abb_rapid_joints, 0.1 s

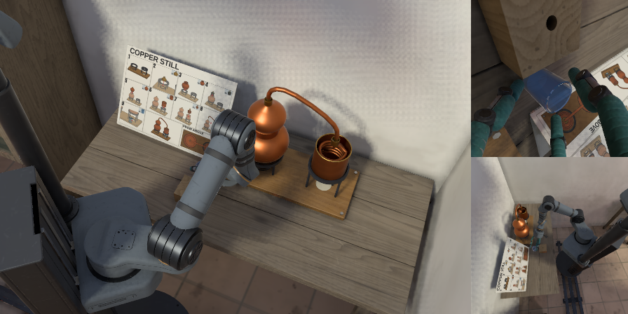R joints 24 -66 57 118 -62 -47 51, 369 334 767, -23 63 -74, -94 6 34, 70. Torso joints 708. Base. Camera 171 -600 2121, 18 57 -80, 95 -30 1
MoveAbsJ [24.3,-66.4,56.7,117.8,-61.9,-47.1,51.0], vmax, fine, tool0;
g_MoveTo 70.1;
Set_torso [708.4];
Set_base [0.0,0.0,0.0];

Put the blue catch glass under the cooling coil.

MoveAbsJ [24.3,-66.7,56.9,117.7,-61.4,-47.0,50.6], vmax, fine, tool0;
